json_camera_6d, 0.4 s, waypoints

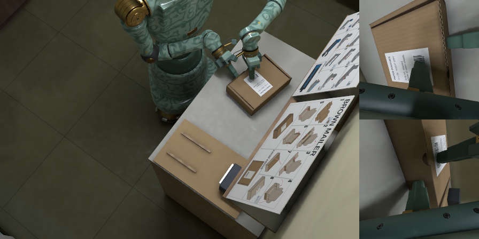R 264 -205 1868, 60 78 16, 24 1 -97, 0. L 329 -197 1822, 16 74 65, -18 -62 76, 0. Base. Camera 1725, -5 -36 -93
{"right": {"position": [0.264, -0.205, 1.868], "rotation": [0.763, -0.621, 0.180, 0.241, 0.014, -0.971], "gripper": 0.000}, "left": {"position": [0.329, -0.197, 1.822], "rotation": [-0.970, 0.242, -0.035, -0.183, -0.623, 0.760], "gripper": 0.000}, "base": [0.000, 0.000, 0.000]}

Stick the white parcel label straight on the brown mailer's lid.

{"right": {"position": [0.234, -0.214, 1.843], "rotation": [0.757, -0.626, 0.186, 0.244, 0.006, -0.970], "gripper": 0.020}, "left": {"position": [0.349, -0.229, 1.804], "rotation": [-0.943, 0.326, -0.068, -0.256, -0.579, 0.774], "gripper": 0.020}, "base": [0.000, 0.000, 0.001]}
